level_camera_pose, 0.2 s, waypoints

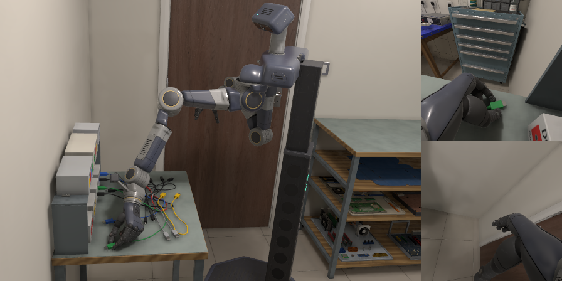R 33 700 2129, 0 100 0, -95 0 30, 96, tips 15 -12 123, 21 106 124, 4 106 125, -13 107 122, -28 104 102. L -248 820 1160, -50 76 -40, -62 0 78, 7, tips 17 -31 125, 16 -61 125, 7 -45 65, -10 -43 58, -22 -41 52. Base. Camera 834, 3 36 93, 100 -8 0
R508675782500600500405500530096t500500500i500500500m500500500r500500500l500500500 L438705540450576460438500578007t500500500i500500500m500500500r500500500l500500500 B500500500

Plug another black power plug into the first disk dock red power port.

L438705540450577460438500578014t499505500i499494500m500500502
